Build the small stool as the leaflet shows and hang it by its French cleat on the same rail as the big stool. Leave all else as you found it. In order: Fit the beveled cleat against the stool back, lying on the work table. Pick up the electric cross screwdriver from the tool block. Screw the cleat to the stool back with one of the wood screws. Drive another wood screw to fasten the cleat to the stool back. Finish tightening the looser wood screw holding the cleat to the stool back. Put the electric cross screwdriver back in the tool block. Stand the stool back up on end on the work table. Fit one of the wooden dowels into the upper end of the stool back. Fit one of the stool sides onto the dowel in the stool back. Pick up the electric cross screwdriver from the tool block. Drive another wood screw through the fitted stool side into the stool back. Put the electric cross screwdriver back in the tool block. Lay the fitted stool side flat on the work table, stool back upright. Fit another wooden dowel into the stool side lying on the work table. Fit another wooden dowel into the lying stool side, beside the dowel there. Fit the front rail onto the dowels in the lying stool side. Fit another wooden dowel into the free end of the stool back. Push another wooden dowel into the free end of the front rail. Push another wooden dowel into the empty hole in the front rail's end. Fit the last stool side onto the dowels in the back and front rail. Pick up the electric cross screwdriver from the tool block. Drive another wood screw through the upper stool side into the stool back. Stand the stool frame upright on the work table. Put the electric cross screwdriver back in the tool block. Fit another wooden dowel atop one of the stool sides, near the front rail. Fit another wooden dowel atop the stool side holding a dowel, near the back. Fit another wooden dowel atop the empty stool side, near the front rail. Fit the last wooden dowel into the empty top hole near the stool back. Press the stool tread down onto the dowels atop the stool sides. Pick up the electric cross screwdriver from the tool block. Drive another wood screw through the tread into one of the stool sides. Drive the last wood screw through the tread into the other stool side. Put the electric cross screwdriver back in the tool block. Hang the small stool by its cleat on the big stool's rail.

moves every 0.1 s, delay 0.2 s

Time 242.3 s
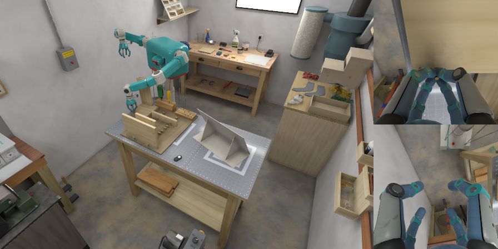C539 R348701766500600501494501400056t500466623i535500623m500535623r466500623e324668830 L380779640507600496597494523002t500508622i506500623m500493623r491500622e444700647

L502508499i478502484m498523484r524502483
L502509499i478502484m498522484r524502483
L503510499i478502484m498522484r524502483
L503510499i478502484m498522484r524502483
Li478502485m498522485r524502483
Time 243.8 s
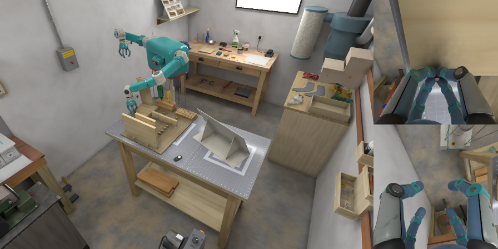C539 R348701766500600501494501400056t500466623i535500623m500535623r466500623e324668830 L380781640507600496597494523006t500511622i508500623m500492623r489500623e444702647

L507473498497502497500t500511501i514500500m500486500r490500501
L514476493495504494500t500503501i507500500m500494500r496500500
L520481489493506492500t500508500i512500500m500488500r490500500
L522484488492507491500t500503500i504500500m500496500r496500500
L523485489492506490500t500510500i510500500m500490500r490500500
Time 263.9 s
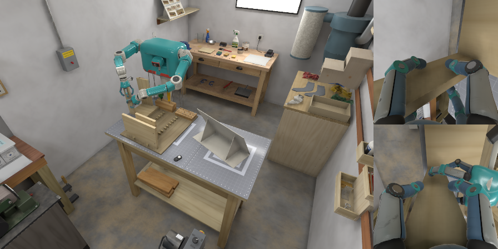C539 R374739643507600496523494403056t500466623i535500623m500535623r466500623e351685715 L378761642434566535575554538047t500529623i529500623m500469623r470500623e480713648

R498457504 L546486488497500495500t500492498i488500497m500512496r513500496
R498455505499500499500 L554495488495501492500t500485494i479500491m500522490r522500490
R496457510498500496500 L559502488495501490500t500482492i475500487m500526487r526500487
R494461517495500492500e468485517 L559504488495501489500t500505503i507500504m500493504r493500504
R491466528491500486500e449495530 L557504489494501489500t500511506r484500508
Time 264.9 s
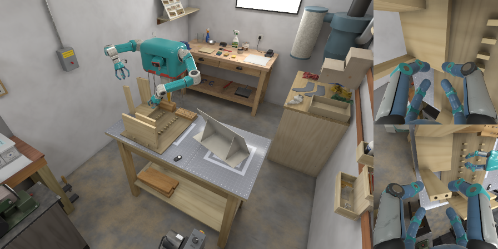C539 R369704659536591479518471406056t500466623i535500623m500535623r466500623e322677735 L430758629455586524588538530031t500522623i522500623m500478623r478500623e520697644

R489477552484499472500 L560505504494500489500t500495498i493500498m500507498r506500498e535482514
R490476551483499472500 L561505508494500489500t500499500i500500501m500500501r499500501
R490477550483499472500 L560504511494501489500t500497499i496500499m500505498r504500499
R490477550483499472500 L560504513495501489500t500489495i485500492m500515492r515500493
R491479546485499474500 L560504513495500489500t500500501i501500500m500500501r500500501
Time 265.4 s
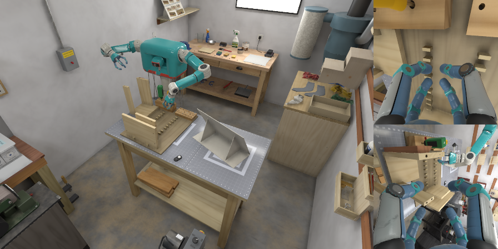C539 R364691686573552456495440420056t500466623i535500623m500535623r465500623e303694772 L463761629473595514594523526021t500518622i517500622m500483622r482500622e540687651

R492482539487499478500 L560505513494500489500t500494497i490500495m500510495r510500495
R495486528490499483500 L555505512494500490500t500505503i507500504m500493504r494500504
R496491517493499489500 L548504511495500491500t500497499i496500499m500504498r505500498
R498495508 L535502507497500493500t500504503i507500504m500492504r493500504
R499498503499500498500 L523501504498500496500t500503502
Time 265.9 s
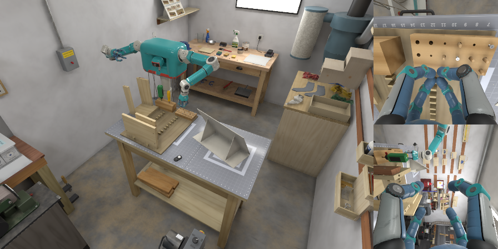C539 R360680708586506450468430437056t500466623i535500623m500535623r465500623e306713797 L495764636493600503597506524008t500512620i510500619m500491619r490500619e556676664

L511500502499501498500
hold
L500499501
hold
hold
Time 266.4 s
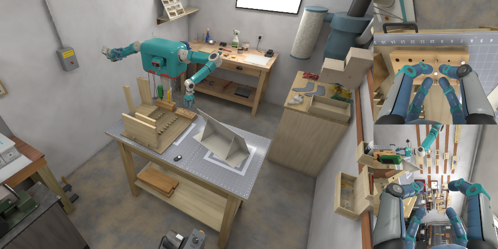C539 R359678710586500450464429439056t500466623i535500623m500535623r465500623e308716798 L507765638500600500597500523019t500516623i516500623m500484623r484500623e559672669

hold
hold
L500500500
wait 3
L500505500
L500513500
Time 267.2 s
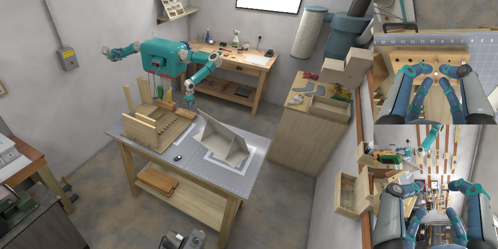C539 R359679710586500450464429439056t500466623i535500623m500535623r465500623e308716798 L506765638500600500597500523020t500517623i516500623m500483623r483500623e559673669

L501521500
L501524500
L501520500
L500513500
L500507500
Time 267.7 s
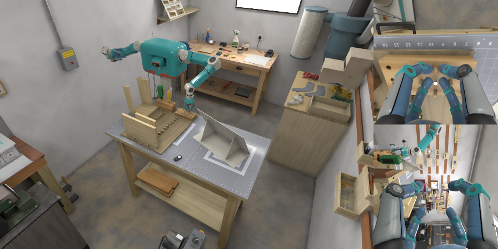C539 R359679710586500450464429439056t500466623i535500623m500535623r465500623e308716798 L507774637500600500597500523020t500517623i516500623m500483623r483500623e558677667

hold
hold
Lt500496500i496500500m500504500r504500500
L500499501t500495500m500505500r505500500
Lt500495500i495500500m500505500r505500500
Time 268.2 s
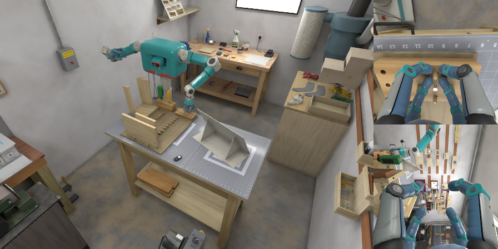C539 R359679710586500450464429439056t500466623i535500623m500535623r465500623e308716798 L507777637500600500597500523019t500516623i516500623m500483623r483500623e557680666

Lt500495500i495500500m500505500r506500500
Lt500495500i495500500m500505500r505500500
Lt500495500i495500500m500505500r506500500
Lt500498500i495500500m500502500r506500500
Lt500495497i493500496m500507496r507500496
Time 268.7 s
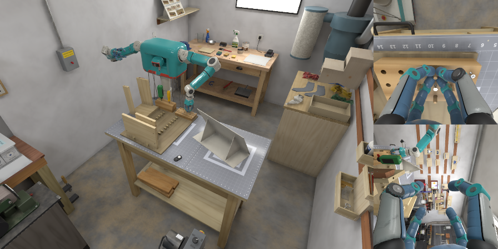C539 R359679710586500450464429439056t500466623i535500623m500535623r465500623e308716798 L506777637500600500597500523006t500509624i510500624m500490624r490500624e557680666

Lt500489492i484500489m500517489r516500489
Lt500483488i476500482m500525482r524500481
Lt500483488i476500481m500525481r525500481
Lt500484489i476500482m500525482r524500482
Lt500484490
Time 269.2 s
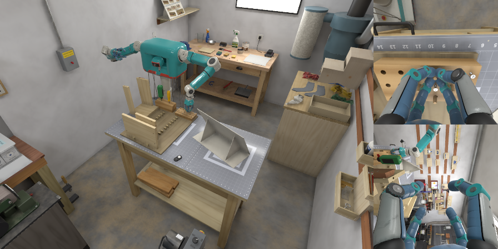C539 R359679710586500450464429439056t500466623i535500623m500535623r465500623e308716798 L507777637500600500597500523002t500507622i508500623m500491623r493500623e557680666

Li477500483
hold
hold
L500491500
L500481501
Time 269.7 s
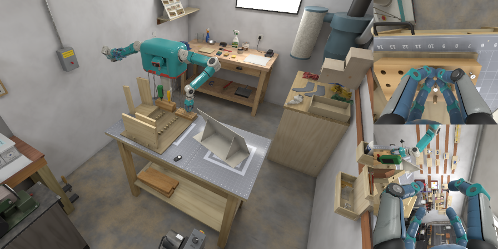C539 R359679710586500450464429439056t500466623i535500623m500535623r465500623e308716798 L507777637500600500597500523002t500507622i508500622m500491623r493500623e557680666

L496468502
L491459505
L479455509500499499500
L468455514
L461455516500500499500
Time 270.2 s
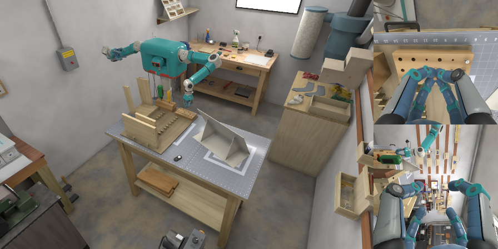C539 R359678710586500450464429439056t500466623i535500623m500535623r465500623e308716798 L504763639500600500597500523002t500507622i508500622m500491623r493500623e559674668

L459455517e485495485
L459455518e478495481
L459455518500500499500
L459456518
L459456517500500499500
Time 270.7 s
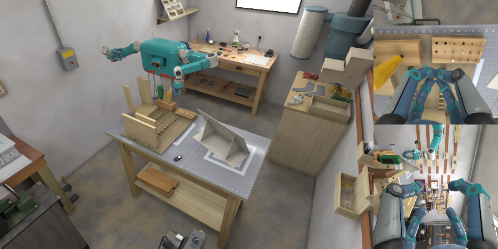C539 R359679710586500450464429439056t500466623i535500623m500535623r465500623e308716798 L482739647502600499597499524002t500507622i508500622m500491623r493500623e552670662

L459455517
L458455518500500499500
L457459518
L456465519499500499500
L453472520e445485488
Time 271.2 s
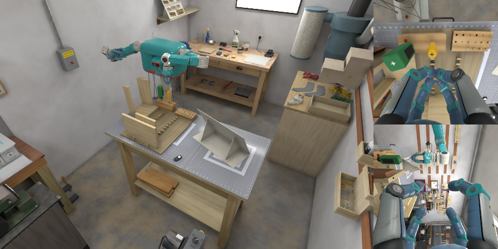C539 R359679710586500450464429439056t500466623i535500623m500535623r465500623e308716798 L459715656504600498597497524002t500507622i508500622m500491623r493500623e532667649

L451480521e442486493
L448488521500500499500e439491497
L445496522e436496501
L443500523499500500500e438497506
L443503523499500500500
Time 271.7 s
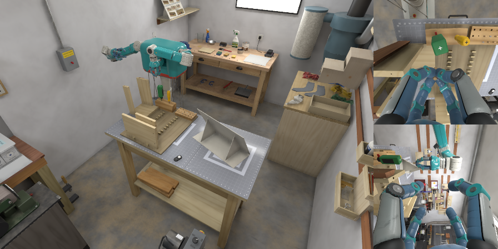C539 R359679710586500450464429439056t500466623i535500623m500535623r465500623e308716798 L433704666506600497597495524002t500507622i508500622m500491623r493500623e501660644

L443504523
L444505523499500500500
L452508520
L463511515
L480507508
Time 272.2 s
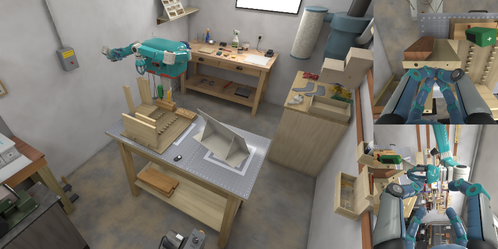C539 R359679710586500450464429439056t500466623i535500623m500535623r465500623e308716798 L402707678507600496597494524002t500507622i508500622m500491623r493500623e467660651

L495502503500501500500
hold
hold
hold
hold
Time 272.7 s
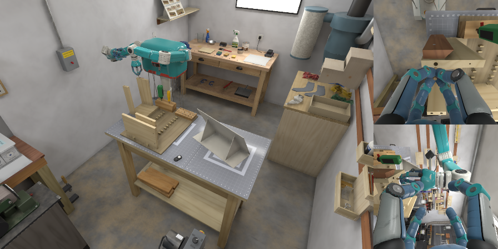C539 R359679710586500450464429439056t500466623i535500623m500535623r465500623e308716798 L394710681507600496597494523002t500507622i508500622m500491623r493500623e457662656

L501499501t500477482i467499470m500535468r533499470
L501501501t500471474i461499458m500540456r539499457
L501504501i461499457m500540455r539499456
L502505501i461499457m500541454r539499457
L502504501i461499457r538499457
L501504501t500473476i461499457m500541454r538499457
L500504501
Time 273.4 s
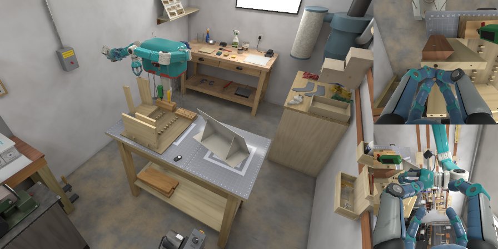C539 R359679710586500450464429439056t500466623i535500623m500535623r465500623e308716798 L394712681507600496597494523001t500505621i507500622m500491623r494500622e457663655

L500504501
L501504501
L501505501
L501506500
L501507500i461499457r538499458
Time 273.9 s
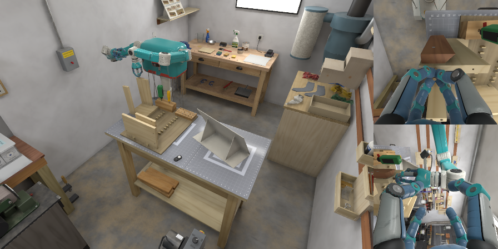C539 R359679710586500450464429439056t500466623i535500623m500535623r465500623e308716798 L395714681507600496597494523001t500505621i507500622m500491623r494500622e457664655

L501508500
L501509500
L501510500i461499457r538499458
L501512500i461499457r538499458
L501513500t500472474m500540456r538500457e500504499
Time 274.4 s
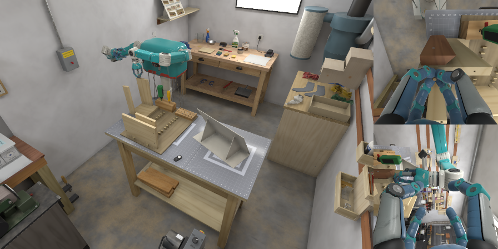C539 R359678710586500450464429439056t500466623i535500623m500535623r465500623e308716798 L395716681506600496597495523000t500505621i507500622m500491622r494500622e458665654

L501514499
L501514499
hold
hold
L500510500t500479483i468500471m500535470r532500471
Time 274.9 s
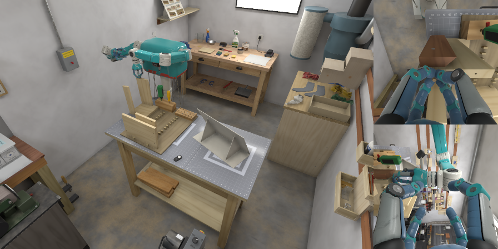C539 R359678710586500450464429439056t500466623i535500623m500535623r465500623e308716798 L395717681506600495597495523000t500504621i507500622m500491622r494500621e458665654

L500507500t500492495i487500492m500515492r513500492
L500505499t500501500i501500500m500500501r499500500
L500501500t500502500i502500500m500499500r498500500
L500490500t500503500i503500500m500497500r498500500
L502479498t500499499i499500499m500500499r501500499
L516476488t500502499i501500499m500498499r499500499
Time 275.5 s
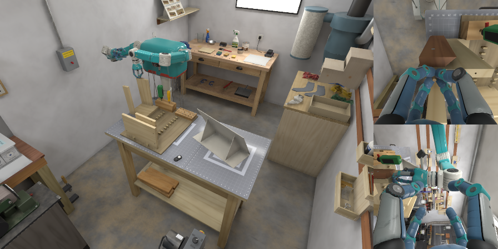C539 R359679710586500450464429439056t500466623i535500623m500535623r465500623e308716798 L395717681507600496597494523006t500507621i510500622m500488623r491500622e458665654

L533481477500500501500t500502500i502500500m500498500r497500500
L544487468t500504502i503500501r496500501
L548490465501499501500t500505502i503500501m500498501r496500501
L549491465i503500501r497500501e556498484
L548492465t500503501r497500501e556498489
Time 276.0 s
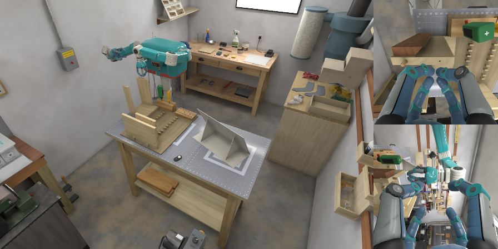C539 R359678710586500450464429439056t500466623i535500623m500535623r465500623e308716798 L409707670506600496597496523011t500511622i512500622m500486622r488500622e471661649

L548494467500500500500e554501493
L547499469501501501500t500502500i501500500m500499500e553505496
L546507473t500501500e552508499
L545515477i501500500e549511502
L543523482500499501500e547511506
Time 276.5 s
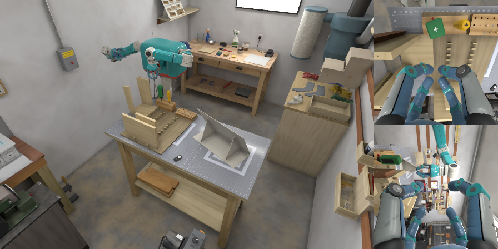C539 R359678710586500450464429439056t500466623i535500623m500535623r465500623e308716798 L435706652504600498597497523017t500515623i515500623m500485623r485500623e501662643

L542531485t500501500r499500500
L541537489i501500500
L540541491501500500500
L540543492501500501500
L541543492m500499500r499500500
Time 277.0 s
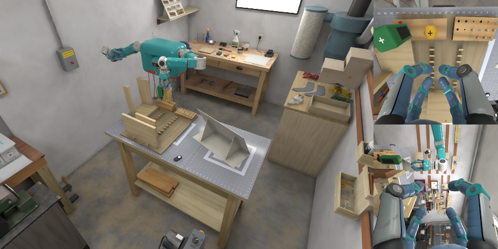C539 R359678710586500450464429439056t500466623i535500623m500535623r465500623e308716798 L458722643503600498597498524018t500516623i516500623m500485623r484500623e527669647

R501499501 L541543492500500501500
L540544492
L540543492
L539542492500500501500
L536538493
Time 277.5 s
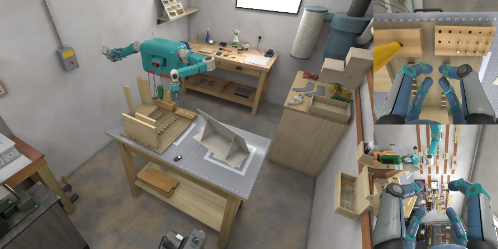C539 R359679710586500450464429439056t500466623i535500623m500535623r465500623e308716798 L480746639501600499597499524019t500516623i516500623m500484623r484500623e546675656

L531532494
L522522496
L513513498
L506505499500500500500
hold
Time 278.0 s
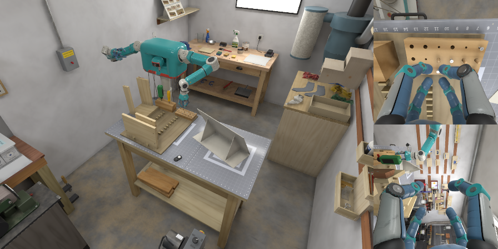C539 R359679710586500450464429439056t500466623i535500623m500535623r465500623e308716798 L495764636500600500597500523019t500516623i516500623m500484623r484500623e554677663

hold
hold
L500505500
L499513499
L500521499
L500524500e493512493
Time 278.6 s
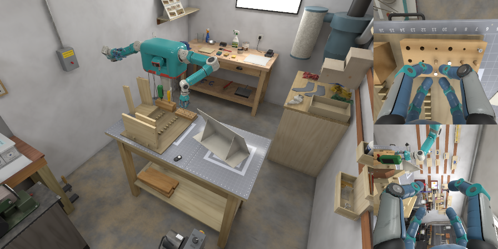C539 R359679710586500450464429439056t500466623i535500623m500535623r465500623e308716798 L496766635500600500597500523019t500516623i516500623m500484623r484500623e554678663

L500520500
L500513500
L501507501
hold
hold
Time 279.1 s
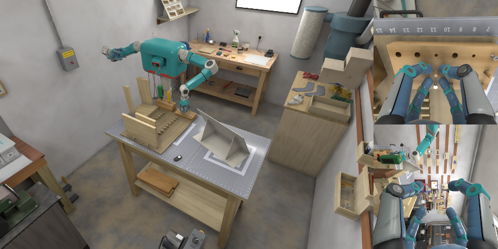C539 R359679710586500450464429439056t500466623i535500623m500535623r465500623e308716798 L496777635500600500597500523019t500516623i516500623m500484623r484500623e552684660

Lt500497500i496500500m500504500r504500500
Lt500496500m500505500r505500500
Lt500496500i495500500m500505500r505500500
Lt500496500i495500500m500505500r505500500
Lt500496500i495500500m500505500r505500500
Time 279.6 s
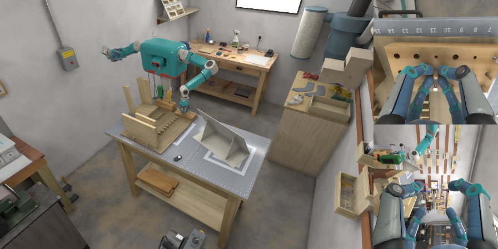C539 R359679710586500450464429439056t500466623i535500623m500535623r465500623e308716798 L496777635500600500597500523013t500513623i513500623m500487623r487500623e552684660

Lt500496500i495500500m500505500r505500500
L500499501t500496500i495500500m500506500r506500500
Lt500497498i493500496m500507496r507500496
Lt500490493i484500489m500516489r516500489
Lt500484488i476500481m500524481r524500481
